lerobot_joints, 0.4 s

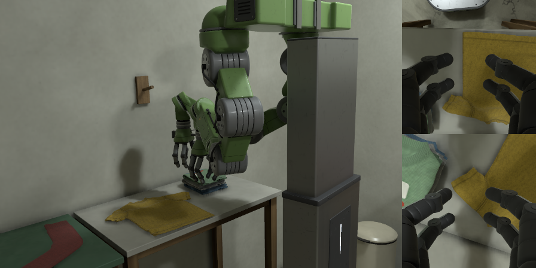R joints -22 6 42 68 114 155 24, 509 -25 158, 1 0 -100, -36 93 0, 40, tips 19 -28 147, 18 28 146, -18 27 147, -18 -28 146. L joints -32 -40 66 91 68 -158 4, 324 47 148, 0 0 -100, 11 99 0, 39, tips 18 27 147, 18 -28 147, -18 -28 146, -18 28 147. Torso joints 774. Base. Camera -606 999 579, 69 -70 -20, -72 -70 -4
{"right_j1.pos": -22.0, "right_j2.pos": 6.5, "right_j3.pos": 41.6, "right_j4.pos": 68.1, "right_j5.pos": 113.5, "right_j6.pos": 155.4, "right_j7.pos": 24.4, "right_grip.pos": 32, "right_thumb_x.pos": 18.7, "right_thumb_y.pos": -27.7, "right_thumb_z.pos": 146.6, "right_index_x.pos": 18.4, "right_index_y.pos": 28.2, "right_index_z.pos": 146.5, "right_middle_x.pos": -18.4, "right_middle_y.pos": 27.4, "right_middle_z.pos": 146.8, "right_ring_x.pos": -18.4, "right_ring_y.pos": -27.8, "right_ring_z.pos": 146.5, "left_j1.pos": -32.1, "left_j2.pos": -40.5, "left_j3.pos": 66.0, "left_j4.pos": 90.8, "left_j5.pos": 68.3, "left_j6.pos": -157.7, "left_j7.pos": 4.2, "left_grip.pos": 31, "left_thumb_x.pos": 18.3, "left_thumb_y.pos": 27.4, "left_thumb_z.pos": 146.8, "left_index_x.pos": 18.4, "left_index_y.pos": -27.6, "left_index_z.pos": 146.7, "left_middle_x.pos": -18.4, "left_middle_y.pos": -27.7, "left_middle_z.pos": 146.5, "left_ring_x.pos": -18.4, "left_ring_y.pos": 27.7, "left_ring_z.pos": 146.5, "t1.pos": 774.4, "forward.pos": 0.0, "left.pos": 0.0, "turn_left.pos": 0.0}

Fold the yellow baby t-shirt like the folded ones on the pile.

{"right_j1.pos": -22.0, "right_j2.pos": 6.4, "right_j3.pos": 42.2, "right_j4.pos": 67.7, "right_j5.pos": 113.0, "right_j6.pos": 155.9, "right_j7.pos": 23.8, "right_grip.pos": 32, "right_thumb_x.pos": 18.7, "right_thumb_y.pos": -27.8, "right_thumb_z.pos": 146.5, "right_index_x.pos": 18.4, "right_index_y.pos": 28.3, "right_index_z.pos": 146.4, "right_middle_x.pos": -18.4, "right_middle_y.pos": 28.3, "right_middle_z.pos": 147.0, "right_ring_x.pos": -18.4, "right_ring_y.pos": -27.9, "right_ring_z.pos": 146.4, "left_j1.pos": -32.0, "left_j2.pos": -40.6, "left_j3.pos": 66.4, "left_j4.pos": 90.7, "left_j5.pos": 68.6, "left_j6.pos": -158.0, "left_j7.pos": 4.7, "left_grip.pos": 31, "left_thumb_x.pos": 18.3, "left_thumb_y.pos": 26.6, "left_thumb_z.pos": 147.3, "left_index_x.pos": 18.4, "left_index_y.pos": -27.4, "left_index_z.pos": 146.6, "left_middle_x.pos": -18.4, "left_middle_y.pos": -27.8, "left_middle_z.pos": 146.4, "left_ring_x.pos": -18.4, "left_ring_y.pos": 27.5, "left_ring_z.pos": 146.5, "t1.pos": 754.8, "forward.pos": 0.0, "left.pos": 0.0, "turn_left.pos": 0.0}
